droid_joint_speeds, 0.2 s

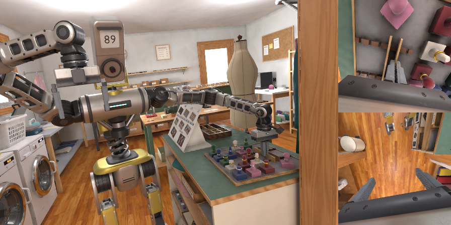R joints 137 36 -105 98 -51 99 -119, 378 -141 385, 0 0 -100, 0 100 0, 110. L joints 29 82 -42 69 -92 75 -31, 350 613 31, 0 0 -100, -25 -97 0, 3. Torso joints 483. Base. Camera 991 -157 447, -90 41 -17, 43 90 -12

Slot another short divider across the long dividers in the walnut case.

[0.00, 0.01, 0.00, 0.01, 0.00, 0.00, 0.00, 0.00, 0.04, 0.09, 0.04, 0.09, 0.03, 0.10, 0.03, 1.00, 0.000, 0.000, 0.000, 0.00]
